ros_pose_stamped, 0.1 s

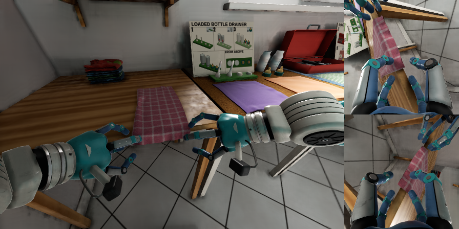R 358 -119 759, 47 68 -57, 79 -4 61, 50, tips 0 -32 123, 32 0 123, 0 31 123, -31 0 124. L 368 56 759, 61 -55 -57, -76 -21 -61, 49, tips 0 31 124, 31 0 123, 0 -31 123, -31 0 123. Base. Head -11 37. Camera 162 -17 997, 78 -16 -60, -20 -98 0
right_pose: {position: {x: 0.3575, y: -0.1193, z: 0.7590}, orientation: {x: -0.552, y: -0.692, z: -0.464, w: 0.030}}
right_gripper: {position: 0.0502}
right_thumb: {thumb_x: 0.0000, thumb_y: -0.0322, thumb_z: 0.1235}
right_index: {index_x: 0.0316, index_y: 0.0000, index_z: 0.1234}
right_middle: {middle_x: 0.0000, middle_y: 0.0314, middle_z: 0.1235}
right_ring: {ring_x: -0.0311, ring_y: 0.0000, ring_z: 0.1235}
left_pose: {position: {x: 0.3679, y: 0.0556, z: 0.7592}, orientation: {x: -0.627, y: 0.627, z: -0.461, w: 0.026}}
left_gripper: {position: 0.0487}
left_thumb: {thumb_x: 0.0000, thumb_y: 0.0314, thumb_z: 0.1237}
left_index: {index_x: 0.0310, index_y: 0.0000, index_z: 0.1233}
left_middle: {middle_x: 0.0000, middle_y: -0.0308, middle_z: 0.1234}
left_ring: {ring_x: -0.0308, ring_y: 0.0000, ring_z: 0.1231}
base: {forward: 0.0000, left: 0.0000, turn_left: 0.000}
head: {pan: -0.200, tilt: 0.649}

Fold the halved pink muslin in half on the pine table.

right_pose: {position: {x: 0.3571, y: -0.1154, z: 0.7558}, orientation: {x: -0.514, y: -0.720, z: -0.466, w: 0.002}}
right_gripper: {position: 0.0552}
right_thumb: {thumb_x: 0.0000, thumb_y: -0.0346, thumb_z: 0.1232}
right_index: {index_x: 0.0347, index_y: 0.0000, index_z: 0.1233}
right_middle: {middle_x: 0.0000, middle_y: 0.0345, middle_z: 0.1234}
right_ring: {ring_x: -0.0341, ring_y: 0.0000, ring_z: 0.1234}
left_pose: {position: {x: 0.3674, y: 0.0505, z: 0.7546}, orientation: {x: -0.594, y: 0.660, z: -0.457, w: 0.053}}
left_gripper: {position: 0.0551}
left_thumb: {thumb_x: 0.0000, thumb_y: 0.0340, thumb_z: 0.1236}
left_index: {index_x: 0.0348, index_y: 0.0000, index_z: 0.1233}
left_middle: {middle_x: 0.0000, middle_y: -0.0345, middle_z: 0.1233}
left_ring: {ring_x: -0.0344, ring_y: 0.0000, ring_z: 0.1230}
